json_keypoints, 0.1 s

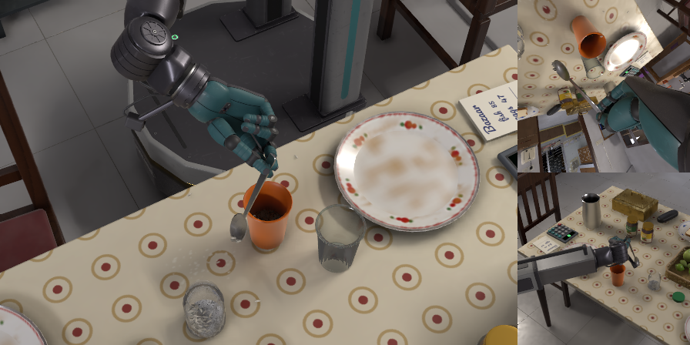R 344 737 269, -9 99 -10, -73 -13 -67, 0, tips 15 43 122, 23 57 122, 6 52 122, -8 29 64, -17 31 57. Camera 671 1319 1243, -27 -49 -83, -88 48 0
{"arm": {"points": [354.4, 617.7, 280.9, 351.1, 737.9, 275.5, 336.5, 735.3, 262.0], "thumb": [15.0, 43.2, 121.6], "index": [22.6, 57.4, 121.8], "middle": [6.3, 51.6, 122.3], "ring": [-8.0, 28.9, 64.2], "little": [-17.0, 31.1, 56.8]}}

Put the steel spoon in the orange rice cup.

{"arm": {"points": [303.1, 588.8, 277.1, 298.6, 709.0, 270.6, 283.7, 706.1, 257.6], "thumb": [16.9, 83.4, 93.5], "index": [20.7, 43.6, 116.8], "middle": [2.4, 23.8, 100.6], "ring": [-7.7, 29.1, 62.7], "little": [-16.2, 31.2, 58.3]}}
